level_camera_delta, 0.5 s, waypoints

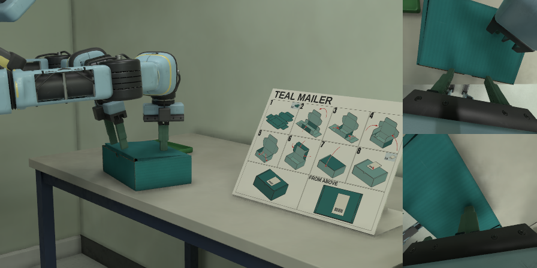R -108 361 1752, -1 100 -1, 99 1 15, 0. L -231 344 1728, 19 98 10, 48 -1 -88, 70. Base. Camera 1235, 0 18 98, 100 1 0

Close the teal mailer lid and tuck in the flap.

R501504501500500500501 L512527506 B500500500
